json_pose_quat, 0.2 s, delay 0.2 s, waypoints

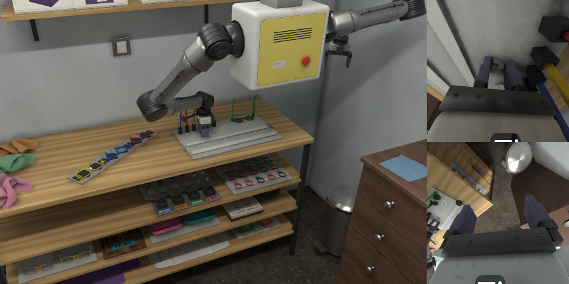R 241 -520 306, 0 0 -100, -57 -82 0, 94. L 335 151 21, 0 0 -100, 97 -24 0, 29. Base. Camera -1198 810 959, 78 -36 -51, -42 -91 0
{"right": {"position": [0.241, -0.520, 0.306], "rotation": [0.001, -0.954, 0.300, 0.001], "gripper": 0.094}, "left": {"position": [0.335, 0.151, 0.021], "rotation": [0.001, -0.786, -0.618, 0.000], "gripper": 0.029}, "base": [0.000, 0.000, 0.000]}

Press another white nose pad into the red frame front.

{"left": {"position": [0.335, 0.151, 0.022], "rotation": [0.001, -0.786, -0.618, -0.001], "gripper": 0.024}, "base": [0.000, 0.000, -0.001]}
